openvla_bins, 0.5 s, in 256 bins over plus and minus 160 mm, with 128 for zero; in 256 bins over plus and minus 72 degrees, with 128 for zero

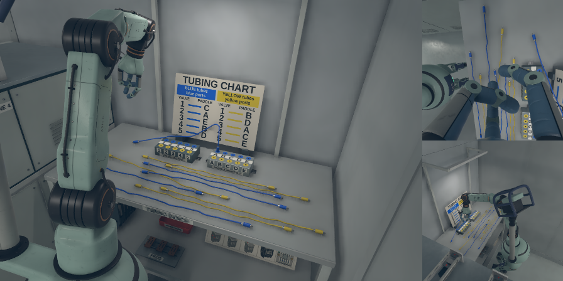R -328 -183 1060, -37 81 46, 76 -3 65, 28, tips 0 28 102, 17 9 147, -16 10 147. Base. Camera 712, 4 -87 -49

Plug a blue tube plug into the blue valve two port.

133 173 224 107 141 166 50 128 128 128 128 128 128 128 128 128 128 128 128
